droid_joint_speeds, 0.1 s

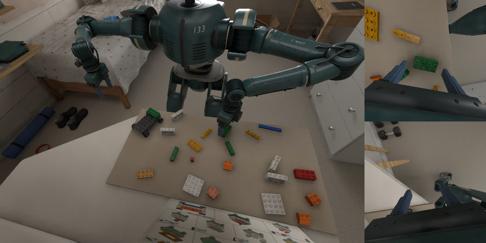R joints 128 94 -123 134 -88 95 123, 292 -360 130, 0 0 -100, -99 -14 0, 70. L joints 101 65 -118 139 -101 75 -37, 292 231 50, 0 0 -100, -93 36 0, 88. Torso joints 307. Base. Camera 744 225 653, -56 -25 -79, -32 95 -7

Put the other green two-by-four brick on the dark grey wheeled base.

[0.00, 0.00, 0.00, 0.00, 0.00, 0.00, 0.00, 0.36, -0.17, -0.06, -0.07, -0.09, -0.20, -0.12, 0.03, 0.20, 0.000, 0.000, 0.000, 0.00]
